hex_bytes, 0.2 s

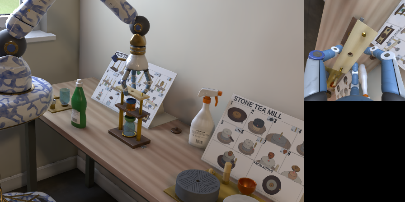R -21 538 1427, 0 100 -1, 74 1 67, 55, tips 0 -41 147, 28 18 146, -27 18 146. Base. Camera 1441, 3 37 93, 100 -8 0

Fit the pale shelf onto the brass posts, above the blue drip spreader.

800800800800800800B9680080F7F47D67FB7FD82A7FB7FC800800800
